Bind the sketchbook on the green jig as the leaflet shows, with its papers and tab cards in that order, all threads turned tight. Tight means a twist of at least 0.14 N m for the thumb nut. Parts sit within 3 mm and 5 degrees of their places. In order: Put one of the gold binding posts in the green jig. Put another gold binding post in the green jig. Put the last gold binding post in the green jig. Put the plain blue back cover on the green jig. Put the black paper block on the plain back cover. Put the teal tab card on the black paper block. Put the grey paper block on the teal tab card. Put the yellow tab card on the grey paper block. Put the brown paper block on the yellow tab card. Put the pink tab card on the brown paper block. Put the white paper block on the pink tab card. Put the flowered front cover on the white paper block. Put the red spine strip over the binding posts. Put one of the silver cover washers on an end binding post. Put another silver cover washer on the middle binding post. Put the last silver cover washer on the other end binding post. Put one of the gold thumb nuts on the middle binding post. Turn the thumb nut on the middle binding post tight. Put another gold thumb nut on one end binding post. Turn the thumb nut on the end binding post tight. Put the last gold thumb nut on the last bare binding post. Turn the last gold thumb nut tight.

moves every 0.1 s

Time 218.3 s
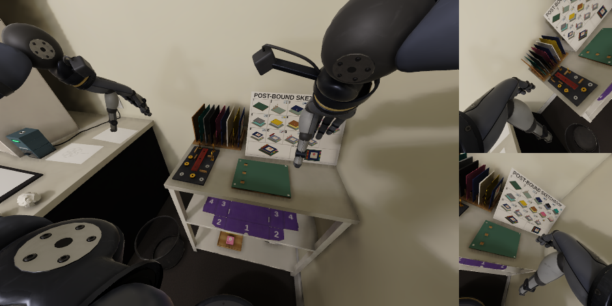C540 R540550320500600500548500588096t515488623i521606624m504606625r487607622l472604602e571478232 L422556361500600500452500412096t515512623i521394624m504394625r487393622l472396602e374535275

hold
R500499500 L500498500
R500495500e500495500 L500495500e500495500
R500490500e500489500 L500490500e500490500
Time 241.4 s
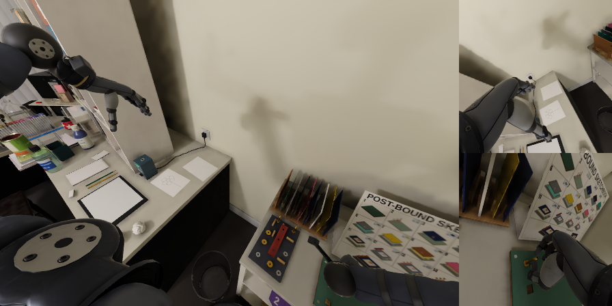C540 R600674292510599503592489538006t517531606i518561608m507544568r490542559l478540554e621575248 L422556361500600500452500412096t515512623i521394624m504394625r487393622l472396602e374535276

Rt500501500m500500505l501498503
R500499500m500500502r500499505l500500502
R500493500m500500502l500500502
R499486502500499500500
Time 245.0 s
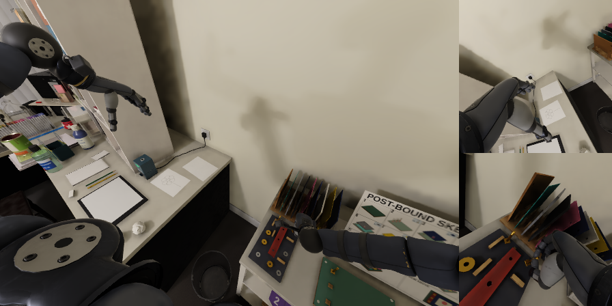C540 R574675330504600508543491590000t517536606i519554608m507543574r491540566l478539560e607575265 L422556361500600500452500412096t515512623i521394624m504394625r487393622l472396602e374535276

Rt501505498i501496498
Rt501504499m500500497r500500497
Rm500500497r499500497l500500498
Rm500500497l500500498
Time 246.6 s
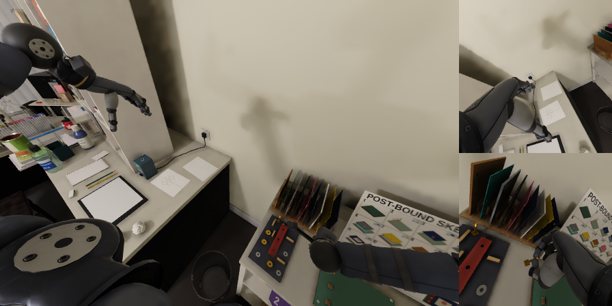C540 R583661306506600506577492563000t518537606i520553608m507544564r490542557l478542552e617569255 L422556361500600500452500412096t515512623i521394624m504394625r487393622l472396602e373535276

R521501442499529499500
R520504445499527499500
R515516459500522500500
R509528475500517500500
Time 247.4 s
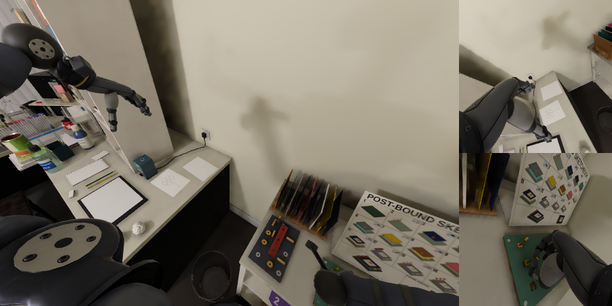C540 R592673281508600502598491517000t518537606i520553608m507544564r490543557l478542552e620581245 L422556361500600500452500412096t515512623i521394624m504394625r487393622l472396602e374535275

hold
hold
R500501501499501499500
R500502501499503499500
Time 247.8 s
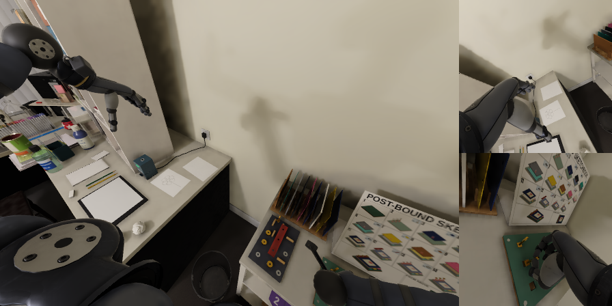C540 R592673281509600501598491517000t518537606i520553608m507544564r490543557l478542552e620582246 L422556361500600500452500412096t515512623i521394624m504394625r487393622l472396602e373535276

R500503500
R501504500499501500500
R501504500
R500503500
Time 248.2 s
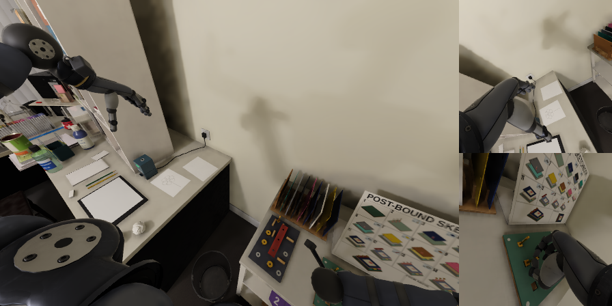C540 R592674281509600500598491515000t518537606i520553608m507544564r490543557l478542552e619583246 L422556361500600500452500412096t515512623i521394624m504394625r487393622l472396602e374535276

hold
hold
hold
Rt501502499i500498499
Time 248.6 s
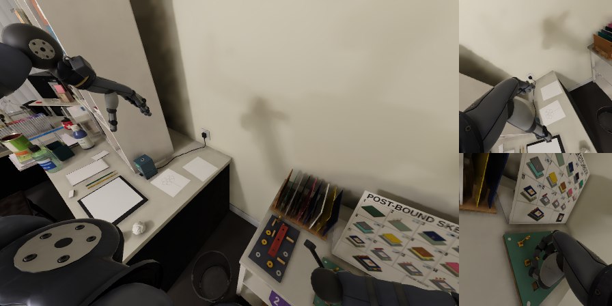C540 R592675281509600500598491515000t518537606i520553608m507544564r490543557l478542552e619583246 L422556361500600500452500412096t515512623i521394624m504394625r487393622l472396602e374535275

Rt500501500i500499500
Rt500498500i500502500
Rt500497500i500503500
Rt500496500i500504500
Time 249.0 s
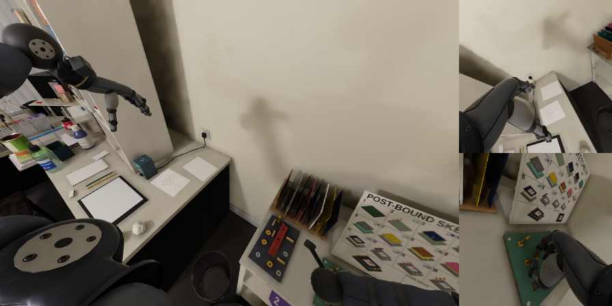C540 R592675281509600500598491515000t518535606i519555608m507544564r490543557l478542552e619583246 L422556361500600500452500412096t515512623i521394624m504394625r487393622l472396602e373535275

Rt500496500i499507500m500500502r500500502l500500502
Rt500498500m500499505r500498503l500498504
Rm500499507r500497504l500499503
R500495500i499501500m500500506r500499503l501498504
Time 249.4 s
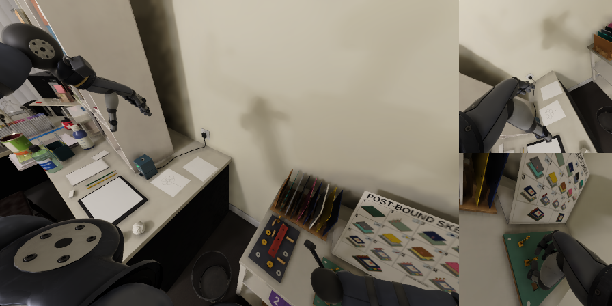C540 R592675281509600500598491515005t518532606i519562608m507543570r490540561l478540555e619583246 L422556361500600500452500412096t515512623i521394624m504394625r487393622l472396602e373535276

R500487500m500500505r500500502l501499504
R495482509500501500500r500500502l501499503
R487481524500504500500r500500502
R478486540500506500500i500501500r500500502l500500501
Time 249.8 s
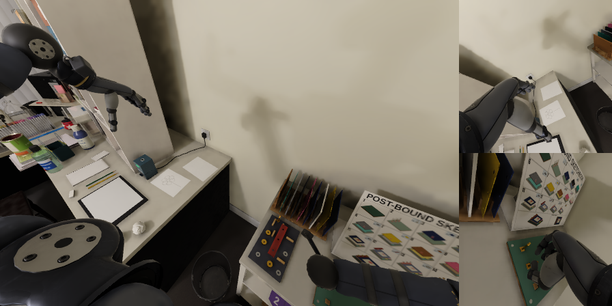C540 R588667289509600500599491511005t518532606i518562608m507543574r490540563l479539559e618580250 L422556361500600500452500412096t515512623i521394624m504394625r487393622l472396602e373535276

R472493552500507500500r500500502
R468499557500509500500r500500502
R467500558501510500500r500500502
R468500558501510500500
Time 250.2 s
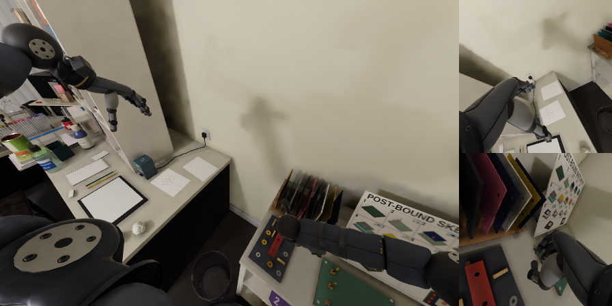C540 R574666313509600498600491497006t518532606i518563608m507543574r490540566l478539559e601584266 L422556361500600500452500412096t515512623i521394624m504394625r487393622l472396602e374535275

R468500558501510500500
R470499555501509500500e443512526
R473499549501507500500e443518517
R479502540501505500500e446514512
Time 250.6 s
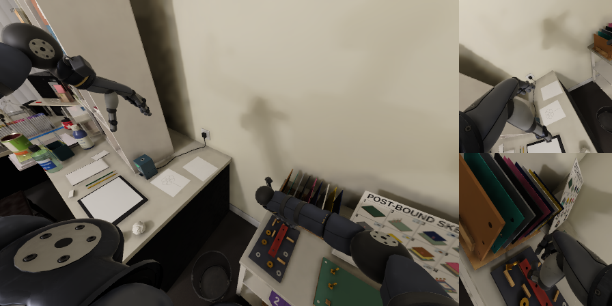C540 R561666336508600497598491484006t518532606i518563608m507543574r490540566l478539559e576590278 L422556361500600500452500412096t515512623i521394624m504394625r487393622l472396602e374535275

R488505525501503500500e459507508
R495506513
R500504505
R501502501501500499500
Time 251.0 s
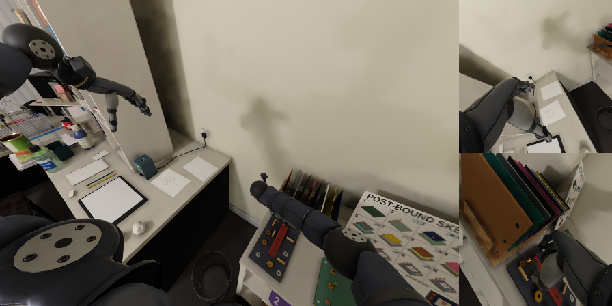C540 R559668341508600498598491483006t518532606i518563608m507543574r490540566l478539559e563592281 L422556361500600500452500412096t515512623i521394624m504394625r487393622l472396602e374535275

hold
hold
R502506502
R503513503501500500500
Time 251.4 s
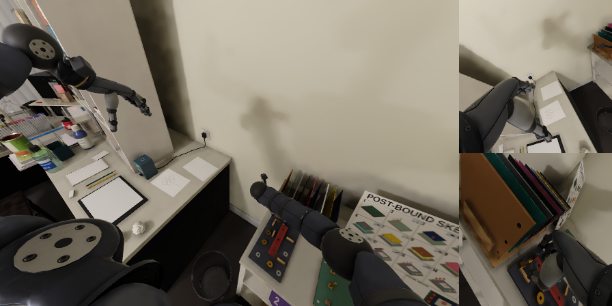C540 R559670342509600498598491482006t518532606i518563608m507543574r490540566l478539559e562592281 L422556361500600500452500412096t515512623i521394624m504394625r487393622l472396602e374535275

R502515502
R501513500
R500508500
hold
